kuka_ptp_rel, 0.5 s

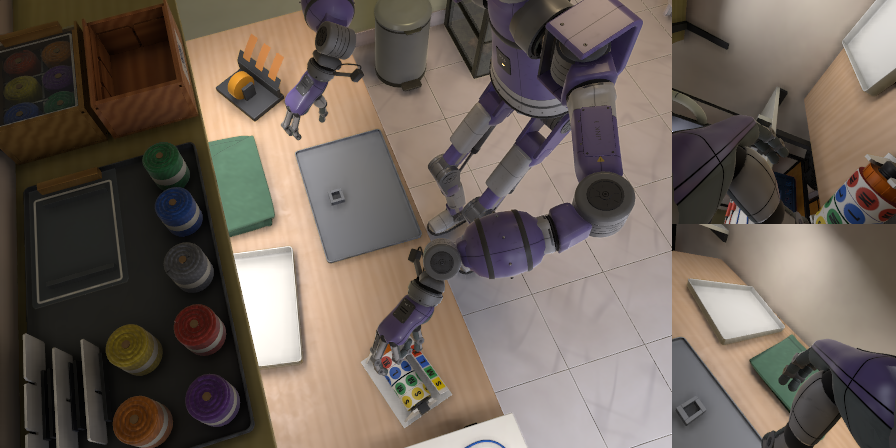R joints 110 47 -93 116 -129 72 -108, 520 -116 206, 1 1 -100, 100 9 1, 59, tips 15 10 124, 23 84 125, 6 84 125, -10 41 66. L joints 102 62 -93 84 31 -51 44, 630 457 180, 17 48 -86, -98 -2 -21, 72, tips 15 -3 124, 24 -90 125, 7 -90 126, -10 -40 66. Torso joints 463. Base. Camera 801 662 1265, -17 -43 -89, -87 50 -7

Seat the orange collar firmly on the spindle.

END
